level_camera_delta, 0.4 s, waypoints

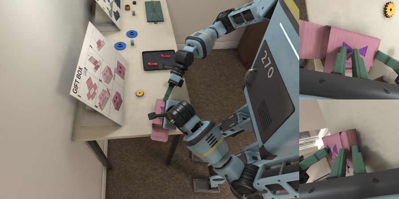R 84 747 501, -39 62 -68, 11 77 63, 13. L 66 731 398, -21 87 44, 15 -42 90, 13. Base. Camera 1574, 1 83 55, 100 -1 0

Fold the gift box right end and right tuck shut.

R498495491500500500499 L500505500500500500501 B500500500
